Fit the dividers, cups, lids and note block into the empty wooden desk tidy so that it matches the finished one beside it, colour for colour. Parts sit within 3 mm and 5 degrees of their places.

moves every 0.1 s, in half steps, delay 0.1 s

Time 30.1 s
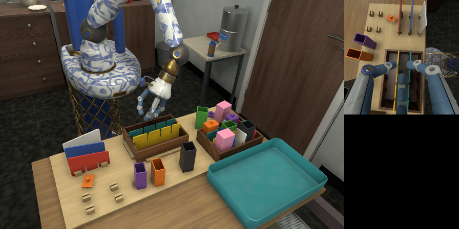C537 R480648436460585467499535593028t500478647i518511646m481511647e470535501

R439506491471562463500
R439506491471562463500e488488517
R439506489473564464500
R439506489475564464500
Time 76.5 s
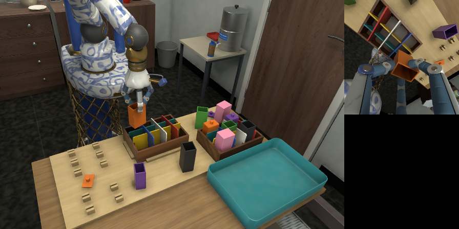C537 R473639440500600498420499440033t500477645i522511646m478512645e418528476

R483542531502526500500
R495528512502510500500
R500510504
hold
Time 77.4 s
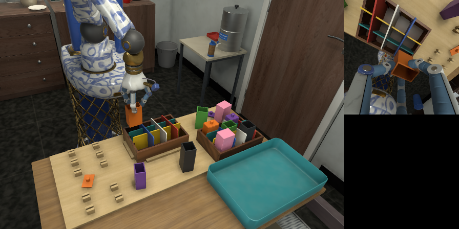C537 R471645444499600498413499450033t500477645i522511646m478512645e420528476

R500508500496500502500
R500510500
R498510500
R500510500t500517493i471488484
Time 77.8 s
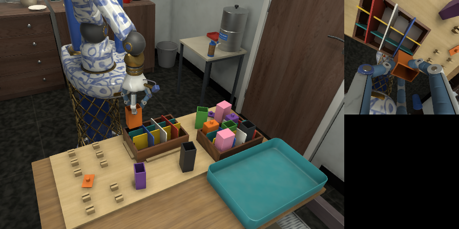C537 R471647444499600497413497450033t500477645i522511646m478512645e421528476

R500510502
R502510500
R500510500
R500510500t500516493i472488485m528488485
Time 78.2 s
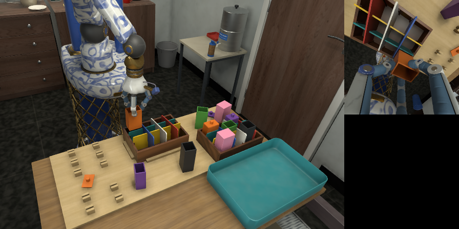C537 R471649444499600497413497450033t500477645i522512646m478512645e422529474

R500510500t500515493i473489485m527489486
R502510500500502498500
R502512500
R500512500500500498500t500514494i474489486m526489487
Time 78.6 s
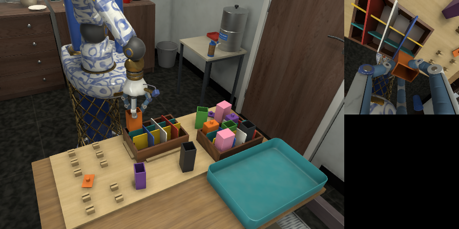C537 R472652444500600497413498451033t500477645i522512646m478512645e422530473

R500510498
R500510498
R500510500
R500510502m526490487e501506490
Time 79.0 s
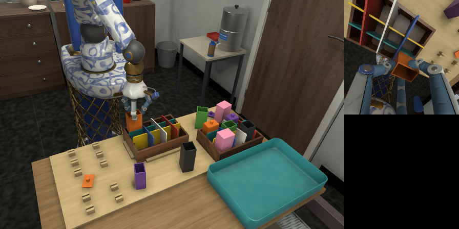C537 R472654444500600497413498451034t500477645i522512646m477512646e423531471

R500510500i474490487e501508490
R500510500500500502500e505508490
R500510500
R500510500
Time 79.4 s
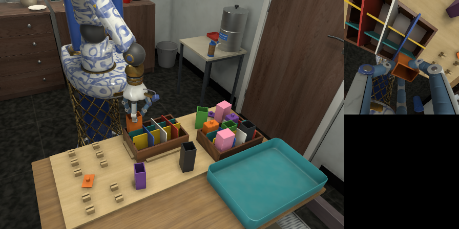C537 R472656444499600497413498451034t500477645i522512646m478512646e423532469

R500512500
R500512500
R500510500500500502500
R500510500
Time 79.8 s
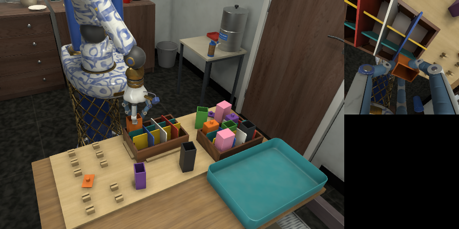C537 R472659444499600497413497451034t500477645i522512646m478512646e425534467

R500510500
R500510500
R500510500
R500510500
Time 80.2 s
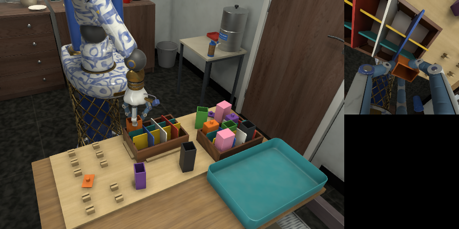C537 R472661444498600497413497451034t500477645i522512646m478512646e426535466

R500510500t500513494m526491487
R498510500
R500510500
R500512500
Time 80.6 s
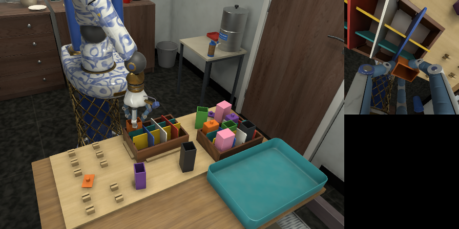C537 R471663444498600497413497451034t500477645i522512646m478513646e427536465

R500512500
R500510500
R500506502
Ri473490486m527490487
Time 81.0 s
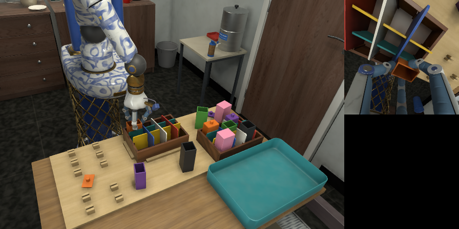C537 R472665444498600497413497451034t500477645i522512646m478513646e428537464

R500504500
R500500500i472490485m527489486
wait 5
R500500500t500506498i485495494m515494494
R500498500t500500499i499500500m501500500
Rt500499500i501500500m499500500
Rt500499500i501501500m499501500
Rt500498500i501501500m499501500
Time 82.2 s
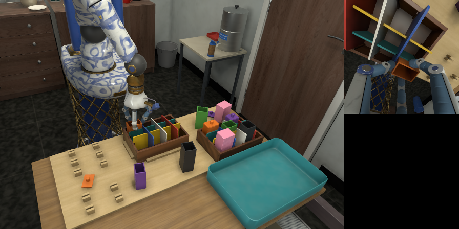C537 R472665444498600497413497451038t500475645i525513646m476514646e428537464

R500496500t500497500i501501500m498501500
R500474500t500490501i508505500m492505500
R500446496498496500500t500490501
R502424478489484493500t500492501i506504500
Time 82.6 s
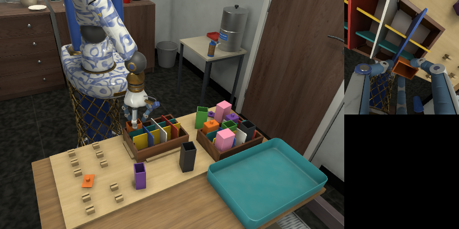C537 R472661444498600497413497451048t500469645i529516647m471516646e427536465

R504422458477468488500t500496501
R506450436463454487500
R508486426455446486500e500484526
R510502437461454491500
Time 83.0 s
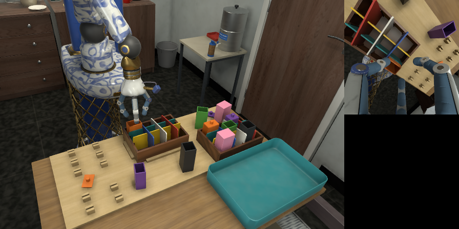C537 R473649431511596474431488428059t500463647i533518647m467519646e422527477

R504504454472466496500
R505504464476472498500
R503504464476474500500e530500507
R506504456474468504500e505510484
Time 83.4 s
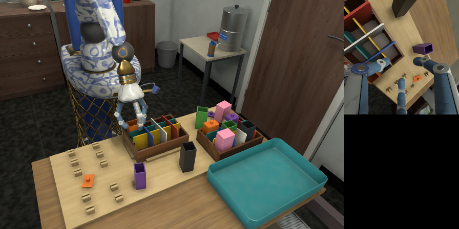C537 R474649423519590462447477418059t500463647i533518647m467519646e426527478

R510504431469454511500e484526454
R514504405464440521500
R517504393465434531500
R517504399471440536500
